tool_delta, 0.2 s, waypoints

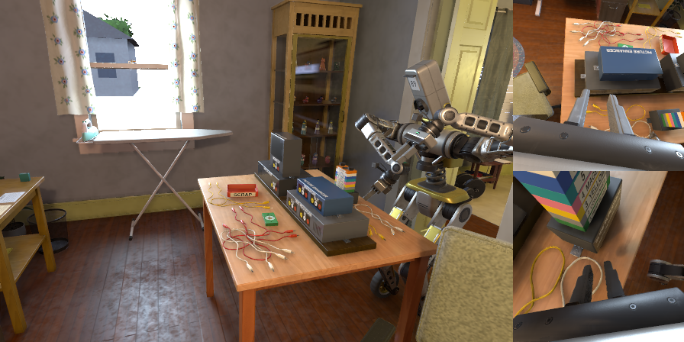R 539 561 1356, -46 81 36, 62 0 79, 20. L 510 289 1056, -68 73 -3, -5 0 100, 30. Base. Camera 1409, 1 31 95, 100 -2 0

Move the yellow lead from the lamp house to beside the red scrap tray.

R493501520500500500500 L500500500 B500500500
